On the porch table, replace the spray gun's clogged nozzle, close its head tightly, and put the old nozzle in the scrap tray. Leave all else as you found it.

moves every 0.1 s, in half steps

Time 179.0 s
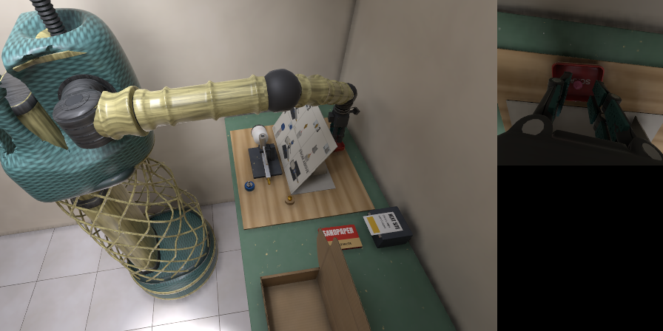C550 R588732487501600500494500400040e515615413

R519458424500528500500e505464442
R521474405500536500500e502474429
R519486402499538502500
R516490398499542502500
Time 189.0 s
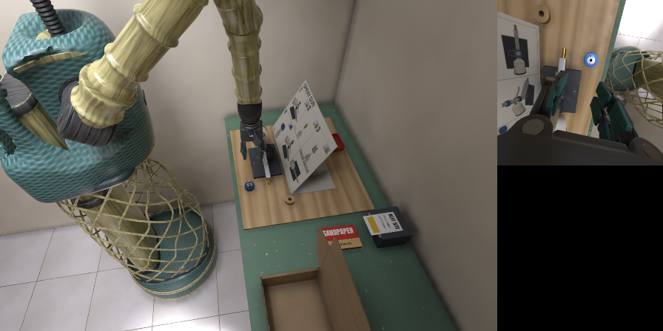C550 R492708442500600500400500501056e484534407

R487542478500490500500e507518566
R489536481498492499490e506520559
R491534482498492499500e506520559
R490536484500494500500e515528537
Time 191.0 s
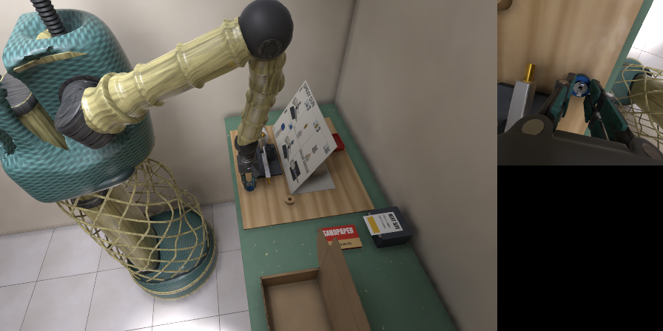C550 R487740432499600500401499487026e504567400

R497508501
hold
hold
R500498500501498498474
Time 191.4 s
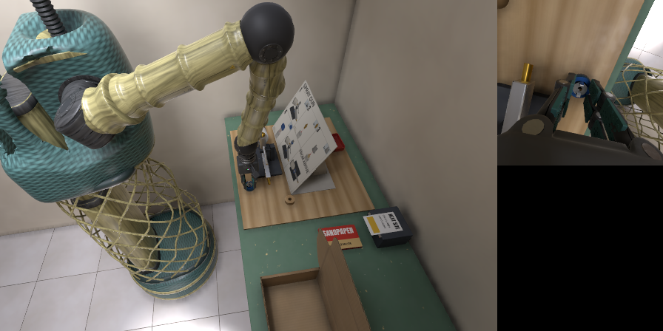C550 R487741432500600500401499486026e505569399

hold
R500500500500500500500
hold
hold
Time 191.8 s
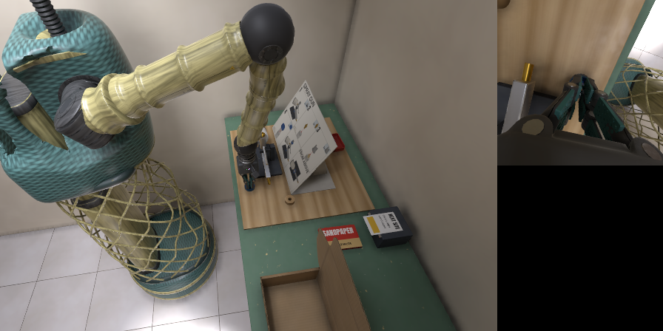C550 R487740432500600500401500486007e505569398

hold
R500486500500516500500
R501468503500532500500
R503442508500538500500
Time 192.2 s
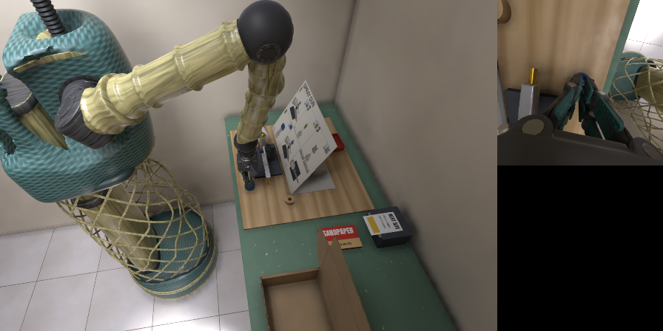C550 R487736432500600500400500502007e504566395

R503422515500538500500
R510408525498538499500
R512406533497534501500
R515406537499522502500e443412511
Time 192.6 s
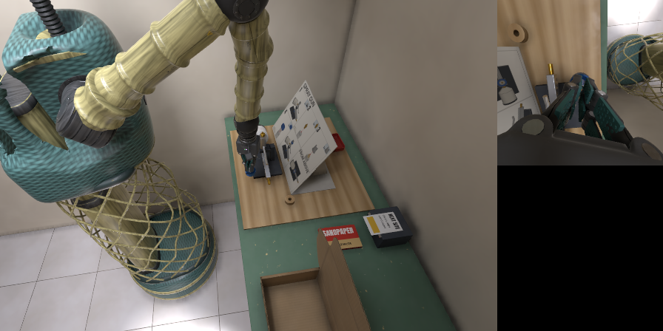C550 R490716438500600500404500528007e493547399

R518406539e454438458
R520408540e463458432
R521410542502496501500e468470432
R524418550500482500500e479484440
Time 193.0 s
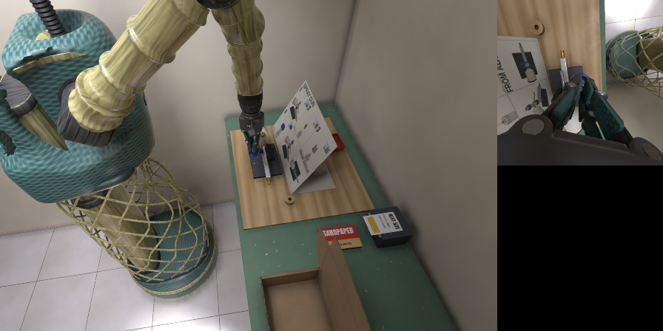C550 R494695447500600500404500527007e484535388

R527424561500470500500e492498453
R532440573500464500500e507510477
R534464574500462500500
R532500564500462500500
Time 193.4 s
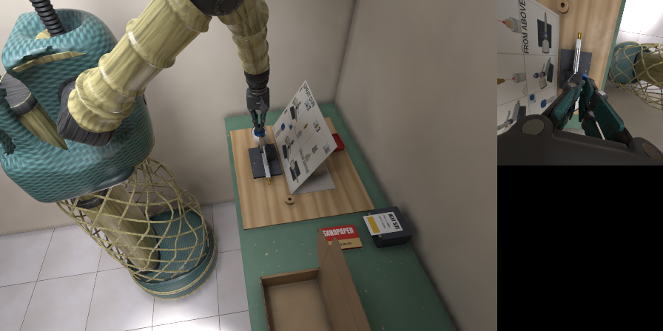C550 R501684462500600499400500500007e485536383

R525528553502464501500
R512540529502478501500
R503540508
R498534499
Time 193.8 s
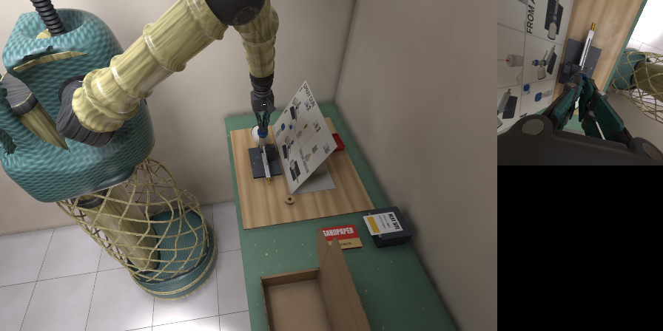C550 R504693467499600500401499486007e491544389

R498528499501500498500e511514514
R500522500e508514511
R502520501e506510510
Re504506506
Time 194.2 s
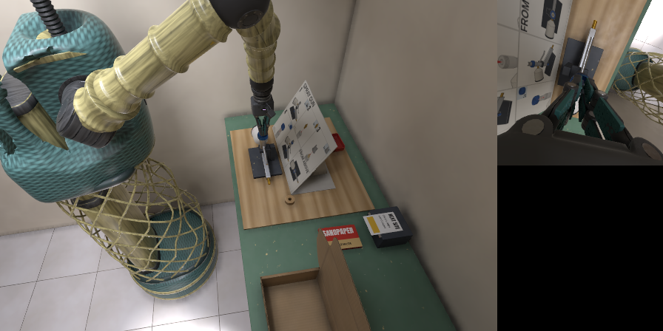C550 R504698467500600500401500486007e493547392

R499502502
hold
hold
R499500502500500500540
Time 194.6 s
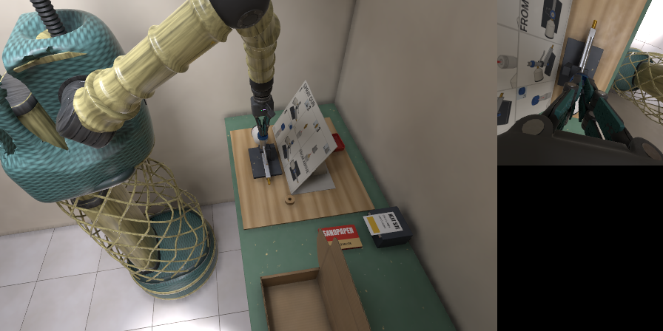C550 R504698467500600500401500486007e493547392

R499500502500500500540
R499500502500500500540
R500500500500500500534
hold
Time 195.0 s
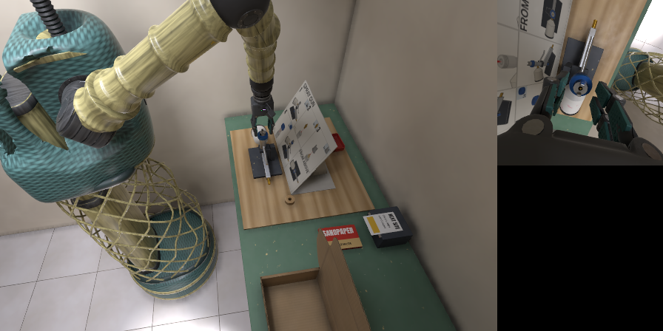C550 R504698467500600500401500486053e493547393

hold
R498500499500496500500
R497508501500478500500
R499516502500456500500
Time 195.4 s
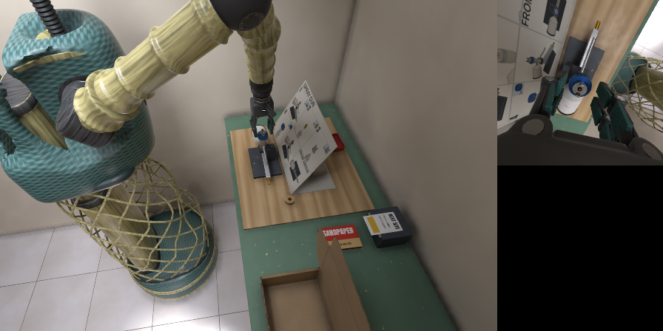C550 R503699467500600500403500475053e494548392

R500522500500428500500e522538480
R501524498500408500500e526546471
R499520497500400500500e524542472
R498512499500398500500e516534472
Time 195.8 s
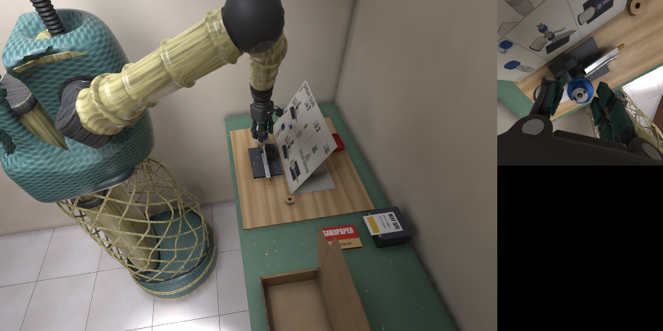C550 R504704467500600499442499419053e499556387

R499504502500398500500e512530472
R499500502502398501500
R499500502502398501500e509522473
R498502499500398500500
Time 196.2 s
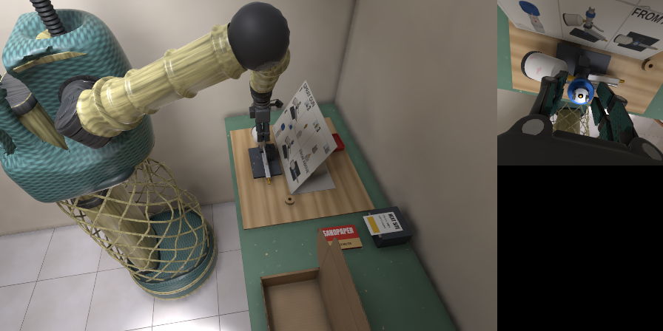C550 R503704467500600500516500401053e501562381

R500500500500398500500e506522479
R499498502500398500500
R500500500500400500500e506522479
R499500502502402501500
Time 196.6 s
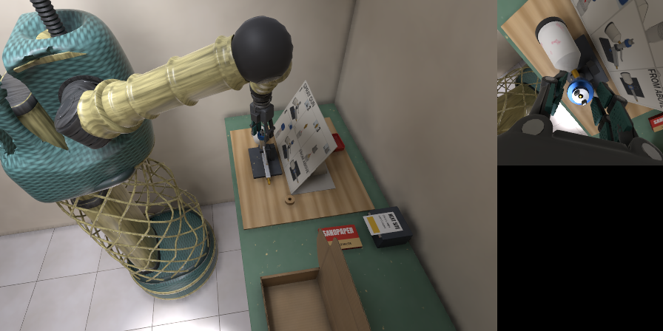C550 R504704467500600500580500440053e502567377

R500500500500418500500
R499500502500442500460e503510490
R499498502500470500460
R500500500500490500460
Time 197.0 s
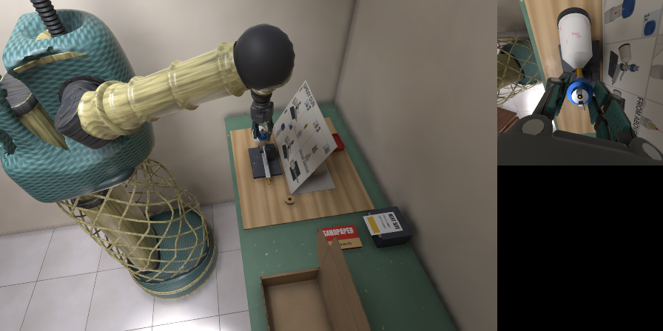C550 R504704467500600500596500473042e503569375

R497500501500500500490
R497500501500500500490
R497500501500500500490
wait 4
R500500500500524500500
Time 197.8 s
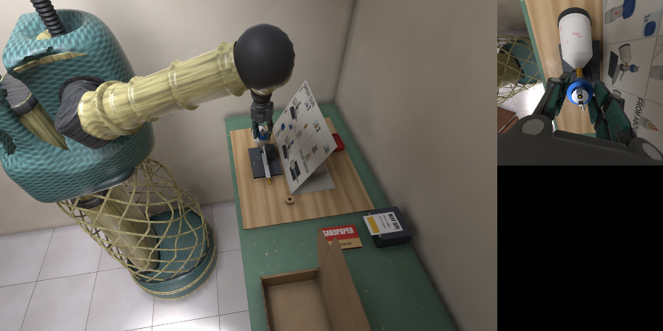C550 R504704467500600500596500472042e503569375

R500500500500550500500e499494506
R499502502500572500500
R499502502500590500500e497486514
R499502502500600500500
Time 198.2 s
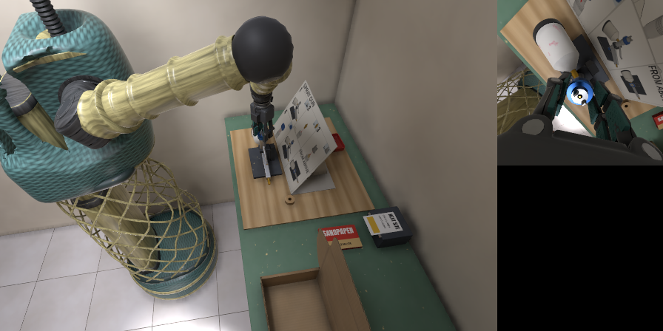C550 R504704467500600500564500423042e502567377

R497502501500602500500e495482518
R497502501500602500500
R497502501500602500500e494480521
R496502503500600500500
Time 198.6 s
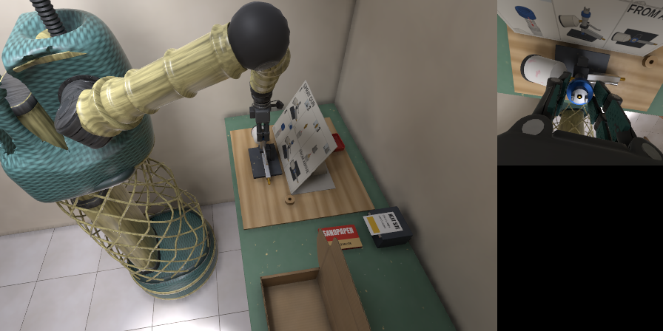C550 R504704467500600500491500400042e501562381

R498502504500600500500e492480525
R498502504500602500500
R498502504500604500500e490476533
R498502504499606502500
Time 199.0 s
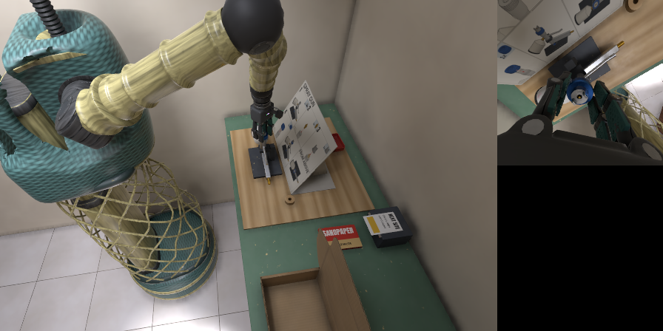C550 R504704466500600500423500436042e499557387

R498502504499606502500e488472541
R498502504498606499500e486470545
R500502504498606499500
R500502504500608500500
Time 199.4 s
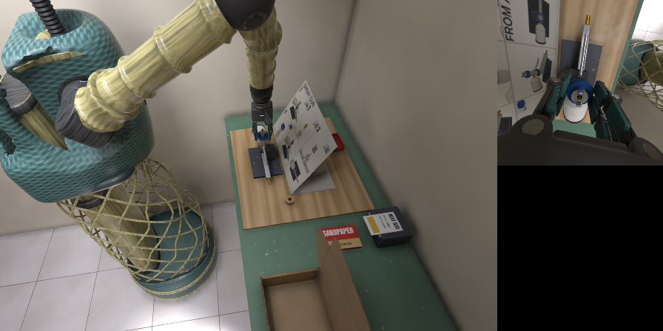C550 R504704467500600500401500512042e495550396

R500502504500606500500e475466557
R501502503500606500500
R501502503500604500500
R501502503500606500500e472470569
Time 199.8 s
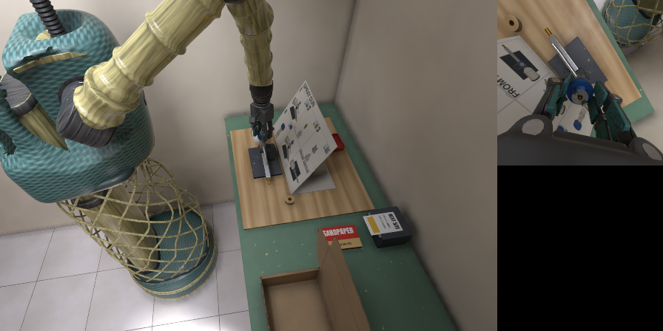C550 R503704467500600500439500579042e489542410

R501502503500606500500
R501502503500606500500
R501502503500608500500
R501502503500608500500e468484562
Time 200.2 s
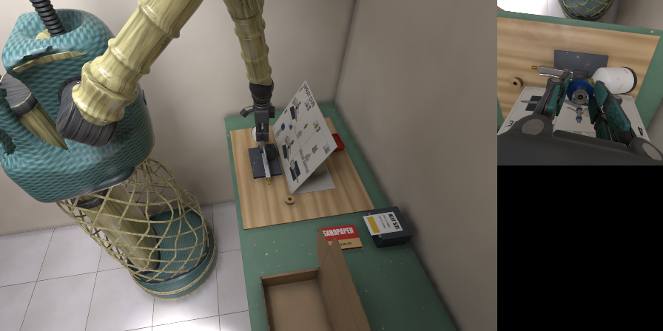C550 R503704467500600500517500599042e482536425

R502502501498606499500
R502502501498604499500
R502502501500604500500
R502502501498606499500e475496548
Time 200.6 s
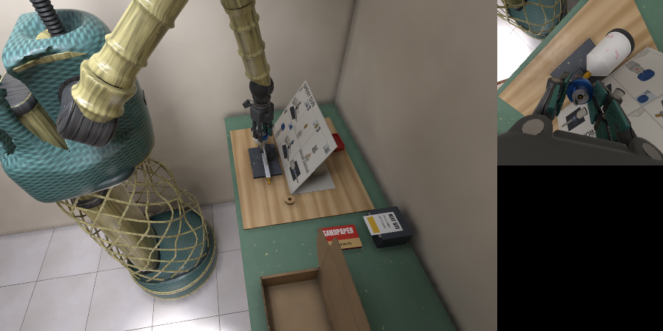C550 R503704467500600501583500556042e475534437

R502502501498608499500
R502502501500606500500
R502502501500604500500
R502502501498590499500
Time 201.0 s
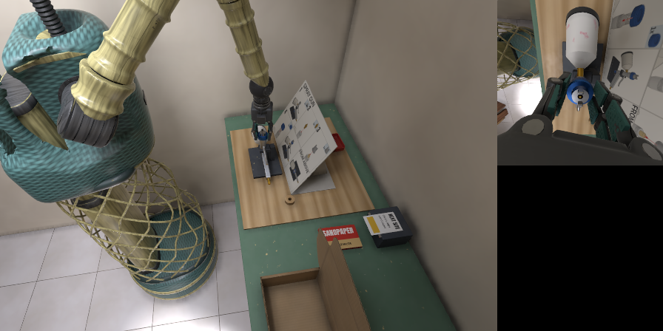C550 R503704467500600501598500480042e470533446

R500502500498568499510
R500502500500542500500
R500502500500518500500
hold
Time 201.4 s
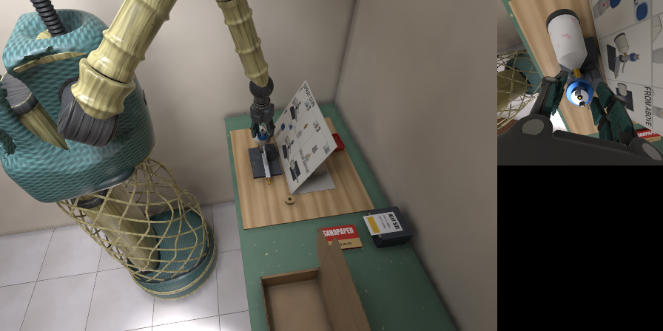C550 R504705467500600500589500455052e467533451

R500498500
R499498502500486500500
R500500500500464500500
R500500500500436500500e517500471
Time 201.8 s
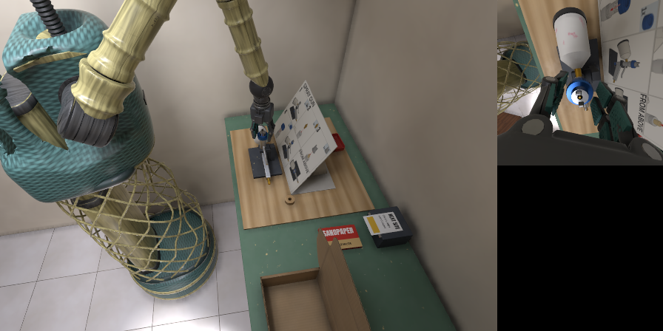C550 R504705467500600500596500473052e468533450

R500500500500410500500
R500500500500400500500
R500500500500396500500
R499500502500394500500e528504449
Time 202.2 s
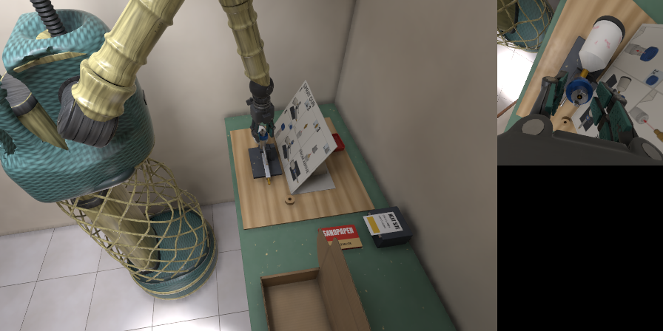C550 R504705467500600500588500548052e473533441

R498500499500396500500
R498500499499396502500
R500500500499396502500
R499500502500396500500e534514439
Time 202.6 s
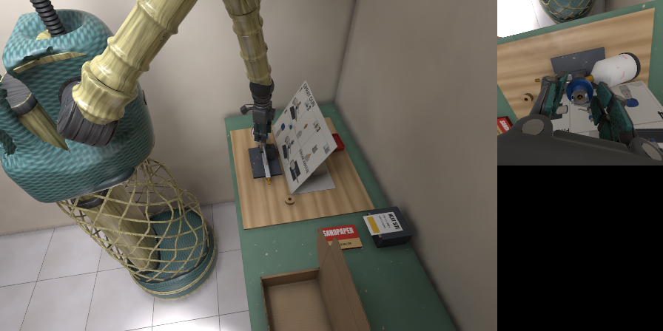C550 R504705467500600500525500597052e479535430

R500500500500396500500
R500500500502396501500
R500500500502396501500
R500498500500394500500e534528430
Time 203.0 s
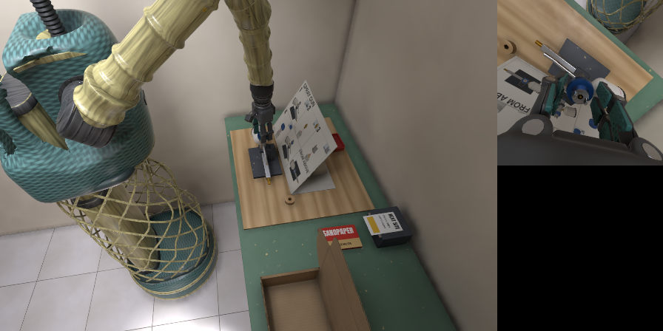C550 R504705467500600500448500585052e487540415

R497500501500394500500
R497500501500396500500e532536433
R500500500500396500500
R500500500500396500500
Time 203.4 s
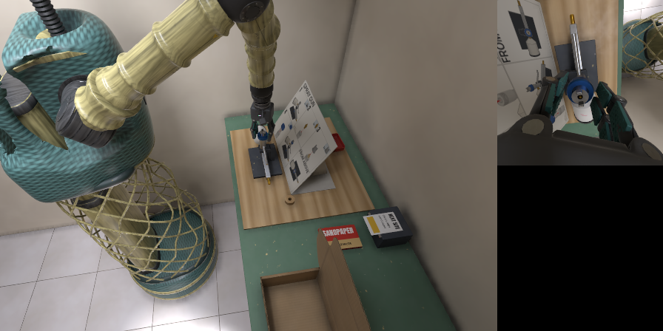C550 R504705467500600500405500530052e494547401

R499500502500396500500e523538447
R499500502500394500500
R500500500502396501500
R498500499502396501500e514532460
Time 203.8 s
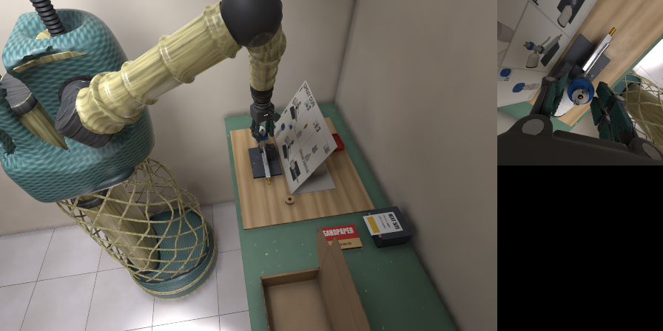C550 R504705467500600500417500444052e498555390

R499500502500394500500e515532463
R499500502500396500500
R499500502500398500500e509526473
R500500500500400500500
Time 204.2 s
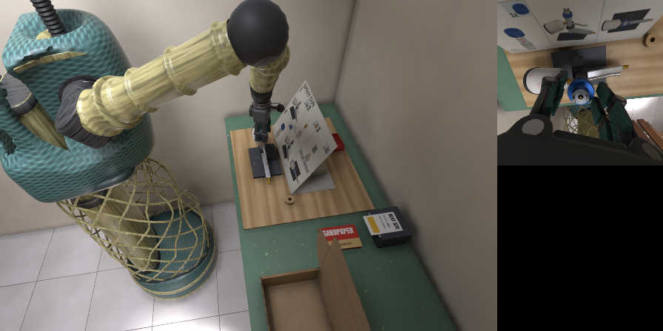C550 R504705467500600500482500402052e501561383

R500500500500398500500e508524475
R500500500500400500500
R499500502500400500500e507520481
R497500501500402500500
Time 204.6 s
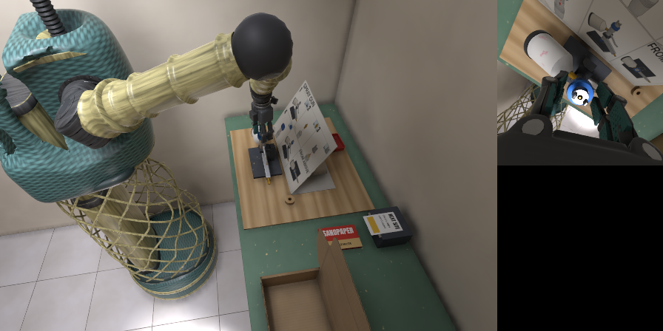C550 R504705467500600500556499417052e502566379

R497500501502400501500e506520480
R500500500500406500500
R500500500500424500500e504514488
R499500502500448500500
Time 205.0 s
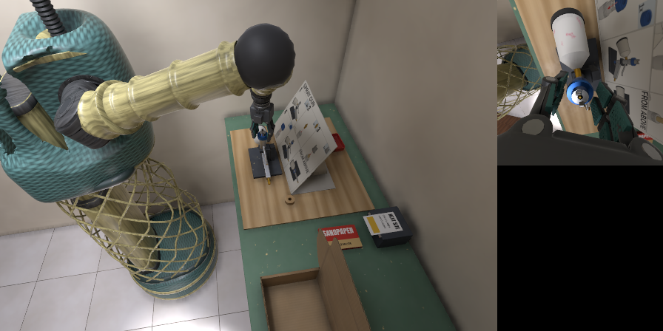C550 R504705467500600500594500467052e503569375

R499500502500474500500
R500498500500492500500
hold
R500500500500500500460
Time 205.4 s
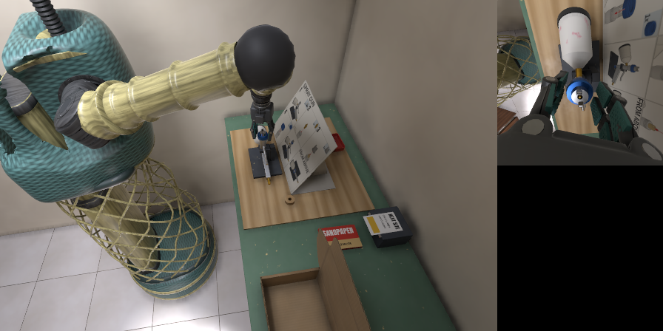C550 R504704467500600500597500474052e503569375

R499500502500500500460
R499500502500502500460
R499500502500502500490
R499500502500500500490
R499500502500500500490
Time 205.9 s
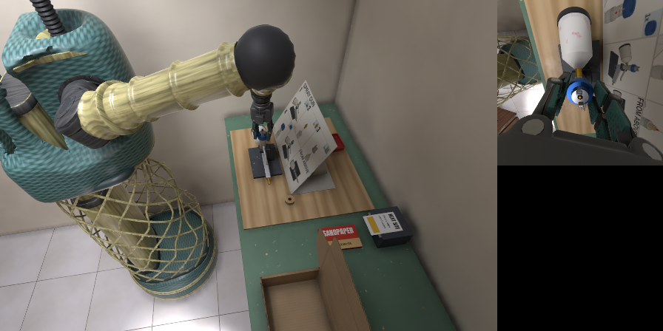C550 R504705467500600500596500473042e503569375

hold
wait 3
R499500502500522500500
R499500502500548500500e499496502
R499500502500572500500
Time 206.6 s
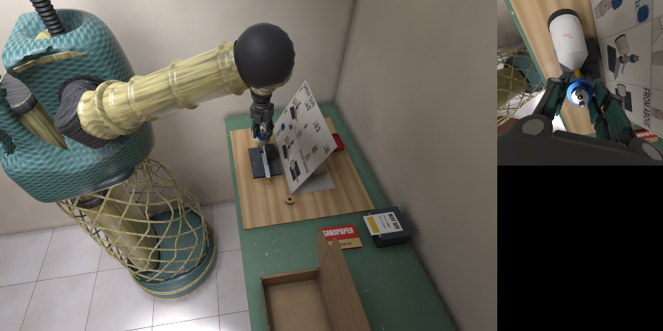C550 R504705467500600500587500451042e503569376

R499500502500592500500e496486512
R499500502500600500500
R499500502500600500500e494482515
R499500502500600500500
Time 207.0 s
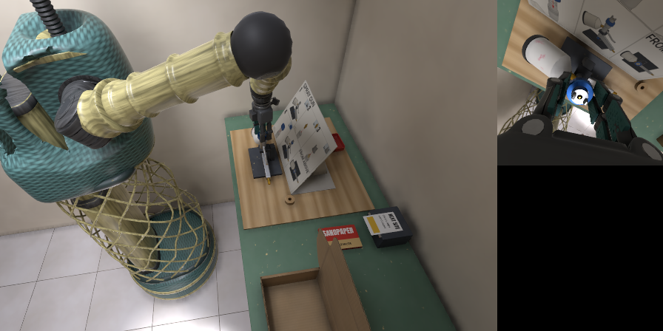C550 R504705467500600500530500405042e502565379

R499500502500602500500e494482520
R499500502500602500500
R498500504500602500500e493480523
R498500504498600499500
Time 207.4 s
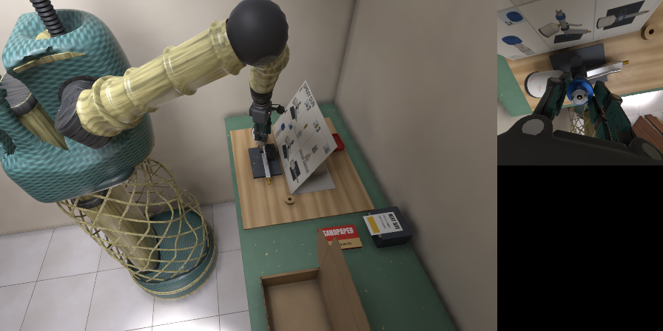C550 R504705467500600500454500411042e500561383

R498500504500604500500e491476531
R498500504500604500500
R499500502500606500500e488472537
R499500502500606500500
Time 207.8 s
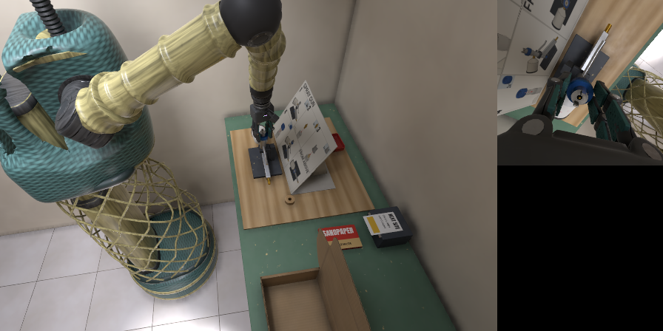C550 R504705467500600500404500471042e498554390

R501500503499606502500e484470544
R501500503499606502500e482472545
R501500503500606500500e479470550
R501500503500604500500
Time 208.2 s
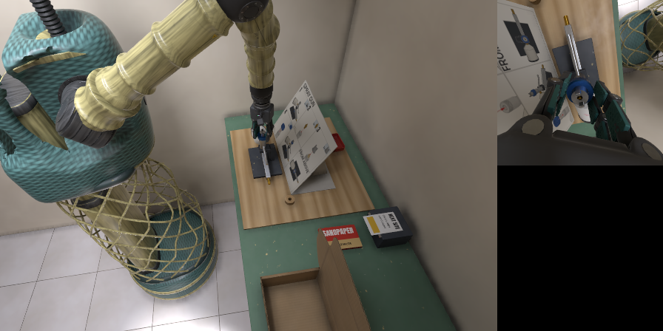C550 R503705467500600500413500549042e494547401

R501500503500606500500e473466565
R501500503499606502500
R501500503499608502500
R501500503500606500500e466472570
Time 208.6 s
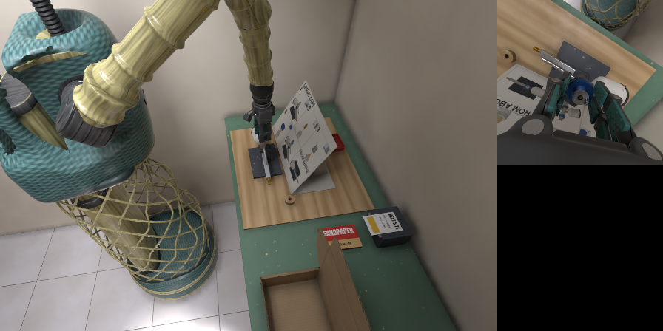C550 R503705467499600500477500597042e487540415

R501500503498604499500
R501500503498604499500e466480566
R501500503498608499500
R502500501498606499500
